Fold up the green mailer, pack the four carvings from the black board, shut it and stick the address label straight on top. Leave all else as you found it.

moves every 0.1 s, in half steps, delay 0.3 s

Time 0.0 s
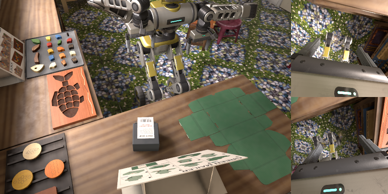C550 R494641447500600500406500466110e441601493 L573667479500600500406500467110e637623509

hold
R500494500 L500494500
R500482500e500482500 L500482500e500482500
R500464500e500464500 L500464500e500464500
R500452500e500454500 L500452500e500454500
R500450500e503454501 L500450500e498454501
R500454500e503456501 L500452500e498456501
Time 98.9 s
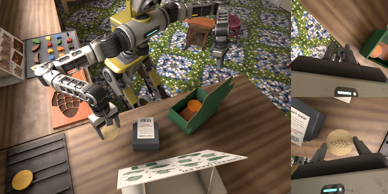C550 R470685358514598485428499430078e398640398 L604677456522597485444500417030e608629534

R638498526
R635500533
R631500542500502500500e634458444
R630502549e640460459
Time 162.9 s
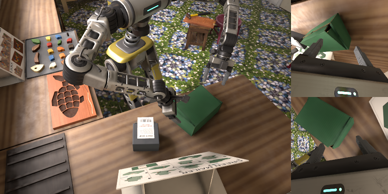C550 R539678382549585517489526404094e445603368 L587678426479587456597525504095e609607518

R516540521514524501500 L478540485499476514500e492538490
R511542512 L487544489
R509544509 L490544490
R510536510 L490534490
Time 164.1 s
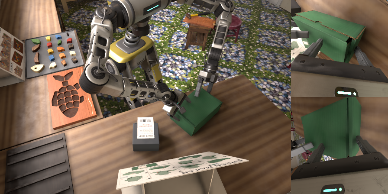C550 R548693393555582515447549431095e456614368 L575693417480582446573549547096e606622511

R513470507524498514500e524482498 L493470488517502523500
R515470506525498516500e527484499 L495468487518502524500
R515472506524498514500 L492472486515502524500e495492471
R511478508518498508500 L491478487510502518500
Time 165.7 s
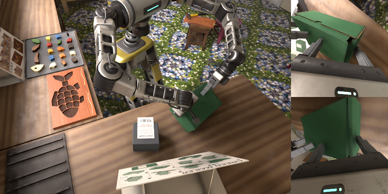C550 R551683390525585547429549450096e469611368 L577683415451584478556550566096e603618498

R513488507524500514500 L491488487514500522500
R511490508521500509500 L491490489512498518500
R510492510514502504500 L490492490505498513500
R510494510
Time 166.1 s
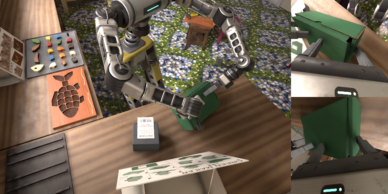C550 R551681389513578561422546458096e477613370 L578681414438578492548546574096e599620488

hold
hold
R509494511500500491500 L488496491491500500500
R509496511495500487500 L487496493486500496500
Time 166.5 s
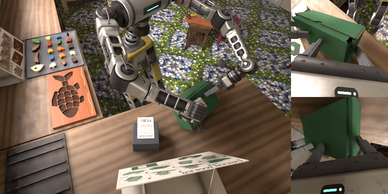C550 R552681389509575565419543460096e481615372 L578681414434575496546544577096e595621483

R507498512489502481500 L485500494481498490500
R505502513484502475500e457482485 L485502494475498484500
R504506516480502472500 L485506497471498481500
R504508516477500471500 L485508497469500481500
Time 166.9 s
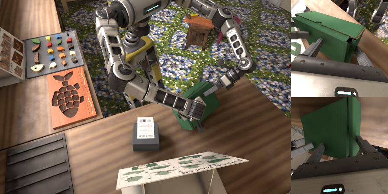C550 R551681389512578562421545458096e480614371 L578681414437577493548546575096e597620485

R504512516476500470500 L485512497468500479500
R503514514476500470500 L485514497468500479500
R503516514477500471500 L483516498468500479500
R503518514477500471500 L483518498469500481500
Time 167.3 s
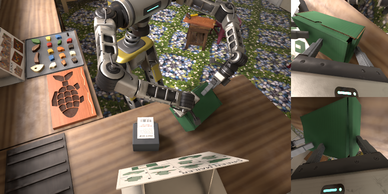C550 R551684391526585546430549449096e470611368 L577684415451585478557550566096e602619496

R502518517480500472500 L483518498470500482500e507498528
R504516516481498474500 L483516498472500483500
R506514515485498476500 L485516497476502486500
R503514514488498479500 L484514495481502490500
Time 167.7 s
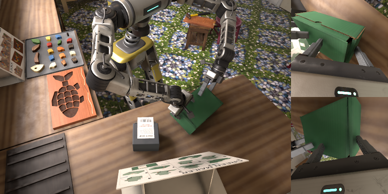C550 R549688392542586529439550439096e463610367 L576688416467586460566551555096e605618505

R502510512491498484500 L486510496485502494500
R503504510496498489500 L490504499487502498500
R496500502e493496499 L499500503491502500500
R491502496 L505502509
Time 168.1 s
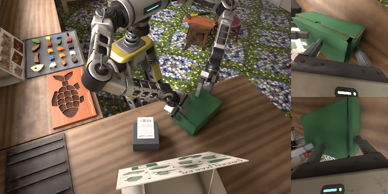C550 R549692392553583518446549432095e459610367 L575692417478583449572549549096e606618508

R492514493 L508514510
R494524494 L506524506
R496526497 L504528503
R499522498 L503524501
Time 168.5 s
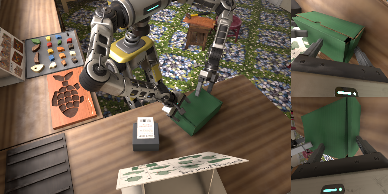C550 R547693392556581517448550431094e458610367 L576693418478581445573551546095e606619511

R498514501
R500504500 L501506502
L501504502
hold
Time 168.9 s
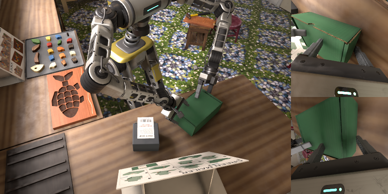C550 R547698391556581518449551431095e458613368 L576698418477580445573552545095e606622511

R500498500498500501500 L501500502
R496472497 L504476503
R494440489494498501500 L507446505
R484416475478492501500 L505426502e512456514
R472412461458486503500 L504426500e510458510
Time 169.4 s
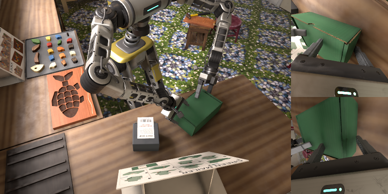C550 R547696391556581517448551431094e457612368 L576696419477581445573551546095e606621512

R460422449437480505500 L500430491504500498500e506460494
R451434445419474506500 L494438481509498495500
R446456448412472505500 L489458460520498491500
R445474455409472505500 L487478443528496489500
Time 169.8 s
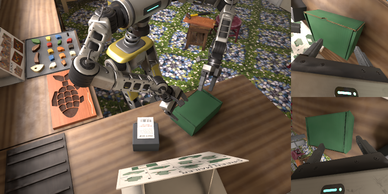C550 R542680385554584503454533418094e450604367 L578683419478581445573551546095e608615514

R442486466409470505500 L486488433533494486500
R437492478412472505500 L486490433535494485500
R430500493418474504500e448554522 L485490435533494486500
R424506508425476505500e438556528 L486490437532494487500
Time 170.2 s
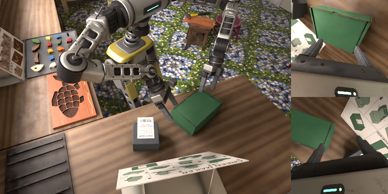C550 R530671375555574460473471408094e441602369 L575675409485590459575538555095e606607502

R415512524432480506500e446548530 L487492439531496485500
R411520538440480503500e453538531 L489490442529496486500
R407526547442480502500 L489492456522496490500
R399530553438480504500 L494496476511498494500
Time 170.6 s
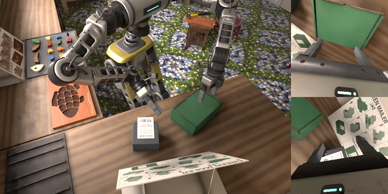C550 R512672375563541434492419442094e427613375 L572672394498599486575511565095e589603470

R408526553445482503500
R448514534469488501500
R485506510
R500502500
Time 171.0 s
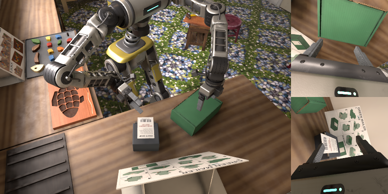C550 R493677385571516431500403476094e422619379 L570671388502600497574501567095e577604460

hold
R501506497500500500460 L500500500500498500460
R504526495500500500460e506518503 L500500500500498500460
R506544494500500500460e510532506 L500500500500500500460
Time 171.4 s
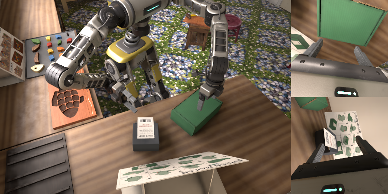C550 R489678387573511433500401485094e422622380 L570671388503600496574501567095e577604461

R506550494500500500471e511536508 L500500500500500500478
R507546492e508532510
R510538490e503524510
R513528486503500501500e502516508
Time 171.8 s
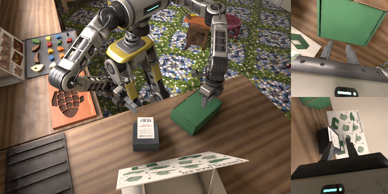C550 R490685386573510433500401485025e423626380 L570672388503600496574501568033e577604461

R518516483
R522508481
R522504478
R519504480
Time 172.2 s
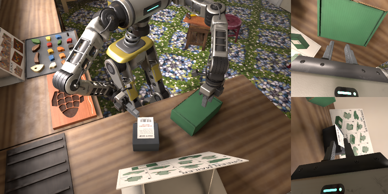C550 R492692384573511433500401484025e424632382 L570671388503600496574501568033e577604461

hold
R504500498
hold
hold
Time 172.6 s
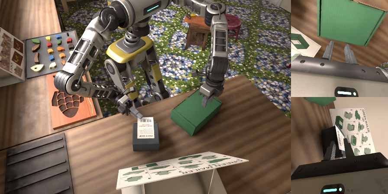C550 R497693380573511433500401484025e426632381 L570671388503600496574501568033e577604461

R498500501500500500474
hold
hold
R500506500
hold
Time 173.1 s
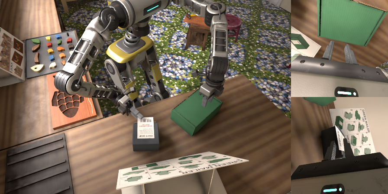C550 R497693380573511433500401484008e426632381 L570671388503600496574501568033e577604461

hold
R500502500
R497488504
R495466507
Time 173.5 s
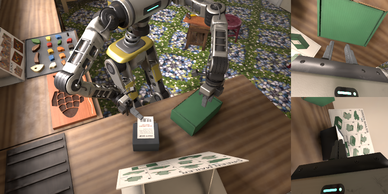C550 R497692380573509432499401485000e426632381 L570671388503600496574501568033e577604461

R491438512
R501426506500498500500
R535444485497492499500
R572468465497486499500
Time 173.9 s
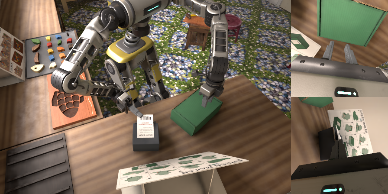C550 R496687381573511433500401484000e424629381 L570671388502600496574501568033e577604461

R597486453499484498500e528494480
R606494455499482498500e542504477
R605498474497476499500e546510479
R599500498497472499500e548514483
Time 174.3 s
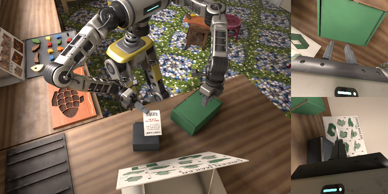C550 R506677376578510438501401485000e420621381 L570671388503600496574501568033e577604461

R595504527497468499500e549516485
R587506555497464499500e551520488
R579508582497460499500e552522492
R576510600497458499500e558524493
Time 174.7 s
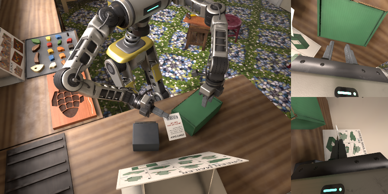C550 R528676372588508453502401488000e430623376 L570671388503600496574501568033e577604461

R573510611496456500500e562526496
R562510600496460500500e558522498
R535504559497476499500
hold
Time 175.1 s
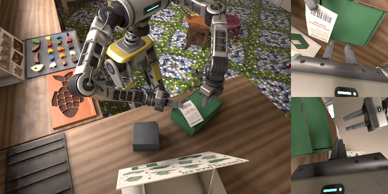C550 R546678391598506481505401491000e442628374 L570671388503600496574501568033e577604461

hold
hold
hold
R500518500 L500520500
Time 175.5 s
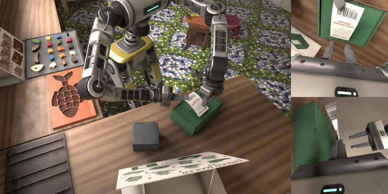C550 R552679402600506496506400494000e449631374 L570671388503600496574501568033e577604461

R499534503 L500538500503502501500
R499536503 L500546500
R500528500 L502544499
R498526501501500502500 L503546501
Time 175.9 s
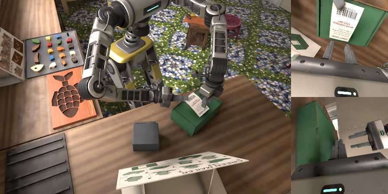C550 R552683402600506496506400494000e450633374 L570675388502600497574500567033e576606460

R500522500 L500546500
R500514500 L500542500
L500536500
L502530499
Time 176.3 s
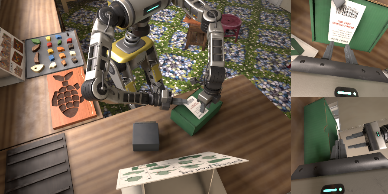C550 R552688402600506496506400493000e452636375 L571684388502600497574500567033e574611459

L500524500
L500514500
hold
hold
